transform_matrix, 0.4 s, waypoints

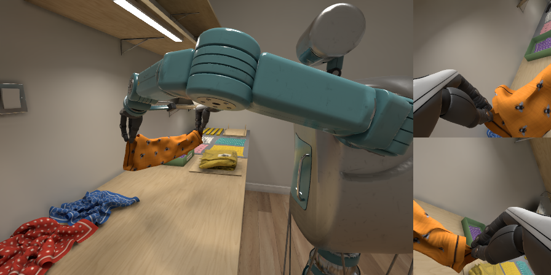R 503 -161 1070, 24 -19 -95, 75 -59 31, 0, tips 15 40 125, 23 51 126, 4 49 125. L 682 68 1070, 24 -19 -95, -76 58 -31, 0, tips 14 -39 125, 20 -51 126, 4 -50 125. Base. Camera 308 655 1220, 20 -96 -22, -98 -20 1
right matrix: 0.621 0.746 0.241 0.503 0.784 -0.590 -0.194 -0.161 -0.002 0.309 -0.951 1.070; gripper: 0.000; thumb: 0.015 0.040 0.125; index: 0.023 0.051 0.126; middle: 0.004 0.049 0.125
left matrix: -0.605 -0.758 0.243 0.682 -0.796 0.575 -0.187 0.068 0.002 -0.307 -0.952 1.070; gripper: 0.000; thumb: 0.014 -0.039 0.125; index: 0.020 -0.051 0.126; middle: 0.004 -0.050 0.125
base: 0.000 0.000 0.000

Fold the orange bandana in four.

right matrix: 0.621 0.744 0.245 0.504 0.784 -0.591 -0.193 -0.161 0.002 0.312 -0.950 1.073; thumb: 0.016 0.056 0.120; index: 0.020 0.040 0.122; middle: 0.004 0.046 0.123
left matrix: -0.605 -0.758 0.245 0.683 -0.797 0.574 -0.191 0.068 0.004 -0.310 -0.951 1.072; thumb: 0.017 -0.055 0.119; index: 0.020 -0.040 0.122; middle: 0.004 -0.047 0.123
